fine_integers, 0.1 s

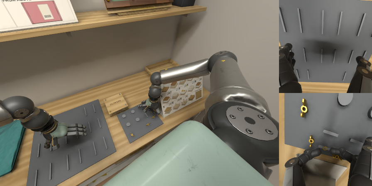R 400 -343 24, 0 1 -100, 95 33 0, 21, tips 0 -20 129, 23 102 130, 0 18 131, -23 102 129. L 491 184 106, 0 1 -100, 12 99 1, 126, tips 0 92 134, 23 -90 136, 0 -90 136, -23 -90 137. Base. Head -34 49. Camera 120 -45 696, 55 -37 -75, -56 -83 0
39994,-34269,2368,-18225,-25540,-103,2062,0,-2023,12896,2303,10189,12989,0,1808,13067,-2303,10214,12920,49052,18356,10604,-1817,-31344,-138,12610,0,9163,13410,2303,-8993,13646,0,-8970,13639,-2303,-9030,13653,0,0,0,-5932,8496

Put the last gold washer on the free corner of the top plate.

40016,-34268,1669,-18227,-25555,-125,2056,0,-1993,12900,2303,10250,12960,0,1730,13062,-2303,10221,12912,49058,18354,10617,-1818,-31345,-107,12610,0,9168,13403,2303,-8940,13687,0,-9010,13660,-2303,-8980,13607,0,6,2,-5912,8496
